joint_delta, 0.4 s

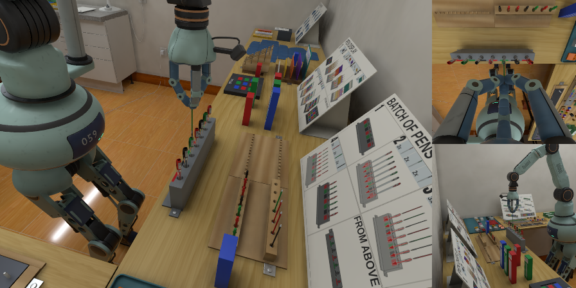R joints 4 10 116 0 48 116, 402 -29 1025, 0 0 -100, -51 -86 0, 0, tips 0 -8 146, 8 4 146, -6 4 147. Torso joints 287. Base. Camera 548 -459 1270, -15 77 -62, 97 24 6

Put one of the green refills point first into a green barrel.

R500534521500445500501t500502499i498499499m502499499
